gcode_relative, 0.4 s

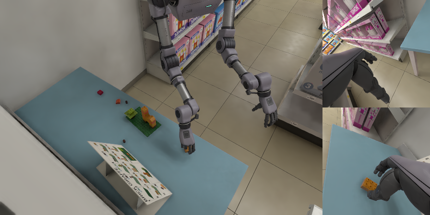R 568 -280 49, 2 0 -100, 98 -19 2, 53, tips 15 13 125, 24 80 125, 5 81 125, -11 40 66, -27 37 59. L 621 140 163, 0 0 -100, -100 0 0, 96, tips 15 12 123, 26 -105 124, 5 -106 125, -16 -106 122, -40 -102 103. Base. Camera 1022 -606 1121, -58 21 -79, 39 92 -4

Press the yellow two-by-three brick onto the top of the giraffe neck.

T1 G91 G1 X-0.5 Y-0.5 Z-0.6 A0.0 B0.0 C0.0 S53.3
